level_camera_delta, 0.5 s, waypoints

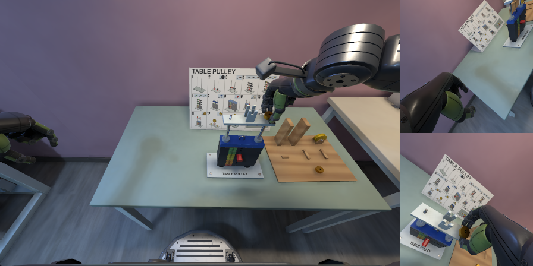R 200 286 324, 0 100 -1, 6 1 100, 28, tips 14 25 124, 24 68 125, 6 68 124, -9 41 63, -21 39 58. L -395 308 213, 1 100 0, -43 1 -90, 23, tips 15 -20 125, 15 -74 125, 6 -43 74, -10 -40 66, -21 -39 60. Base. Head 0 49. Camera 584, 0 75 66, 100 0 0

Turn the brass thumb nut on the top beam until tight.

R501500501501417501497t501499501i500497501m500497502r500500503l500500502 L500500500500500500499t500500500i500500500m500500500r500500499l500500500 B500500500
